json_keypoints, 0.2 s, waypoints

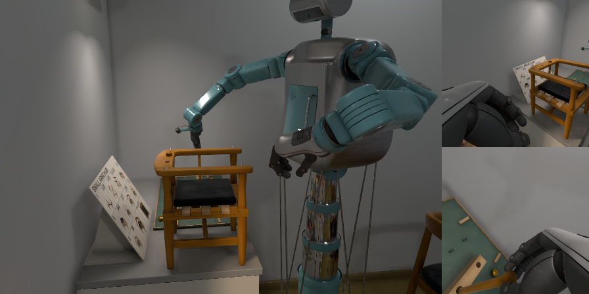R 337 -607 966, -20 4 -98, -22 -98 1, 14, tips 15 31 124, 24 60 125, 7 60 125. L 404 493 1174, -29 -53 -80, -83 55 -7, 8, tips 15 -35 124, 24 -58 125, 6 -59 125. Base. Camera 759 1133 1387, -29 -93 -22, -95 30 -1
{"right": {"points": [361.5, -611.2, 1083.4, 341.1, -590.0, 965.8, 333.7, -623.3, 966.1], "thumb": [14.6, 30.9, 124.1], "index": [23.8, 59.8, 125.5], "middle": [6.6, 60.3, 125.3]}, "left": {"points": [438.4, 556.6, 1269.8, 392.2, 500.3, 1173.4, 415.7, 484.9, 1175.2], "thumb": [14.9, -35.3, 124.3], "index": [23.6, -58.3, 125.1], "middle": [6.1, -58.5, 125.4]}, "base": [0.0, 0.0, 0.000]}

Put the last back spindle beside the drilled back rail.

{"right": {"points": [370.3, -593.3, 1130.2, 346.9, -579.4, 1012.9, 343.4, -599.2, 1013.0], "thumb": [16.1, 45.1, 120.1], "index": [22.2, 52.0, 122.9], "middle": [6.3, 53.6, 122.6]}, "left": {"points": [438.5, 556.7, 1269.5, 392.2, 500.5, 1173.1, 415.7, 485.1, 1174.9], "thumb": [14.8, -34.8, 123.7], "index": [23.6, -58.5, 125.1], "middle": [6.1, -58.9, 124.8]}, "base": [0.0, 0.1, 0.000]}
